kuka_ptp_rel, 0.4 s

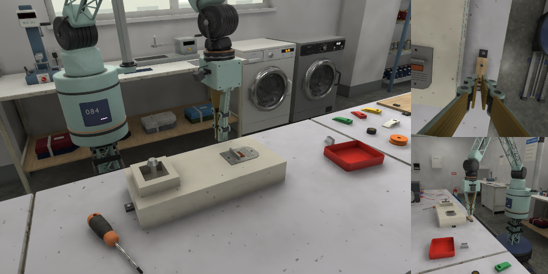R joints -26 45 102 -1 32 117, 737 345 66, 1 0 -100, -100 0 -1, 7. Torso joints 146. Camera 1455 -29 461, -82 36 -45, 43 90 -5

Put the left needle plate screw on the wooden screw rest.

PTP_REL {A1 0.01, A2 0.64, A3 0.10, A4 0.32, A5 -0.71, A6 -0.29}
GRIP(0.0)
